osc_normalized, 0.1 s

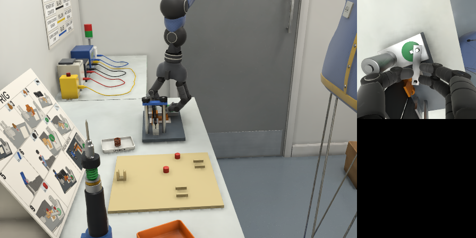R 658 -268 51, 11 -3 -99, -93 35 -11, 10, tips 0 -18 159, 15 15 161, -15 15 160. Camera 622 989 520, 0 -93 -38, -100 0 -1

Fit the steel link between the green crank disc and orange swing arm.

[0.001, 0.000, -0.010, -0.005, -0.009, 0.000, 1.00, 0.000, 0.000, 0.000, 0.000, 0.000, 0.000, 0.000, 0.000, 0.000]
